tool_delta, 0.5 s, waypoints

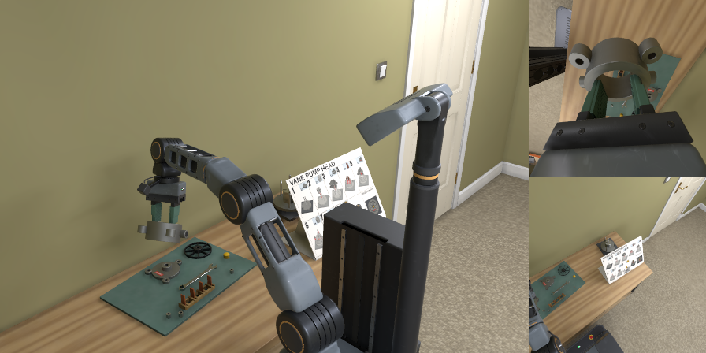R -288 742 1283, -8 95 -31, -97 0 24, 39. Base. Camera 1097, -1 43 90, 100 2 0

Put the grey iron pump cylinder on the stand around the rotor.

R501498496499500500521 B488500499
